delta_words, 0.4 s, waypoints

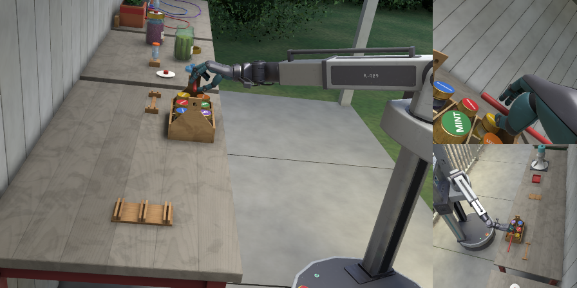R -1 580 1598, -70 71 -6, -71 -71 -1, 26, tips 15 27 122, 24 68 123, 6 68 123, -8 31 78, -18 32 70. Base. Camera 1523, 6 45 89, 99 -12 0

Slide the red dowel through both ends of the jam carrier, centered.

R away 1 close 10t500505500i500496500m500495500r500500500l501501500 B500500500
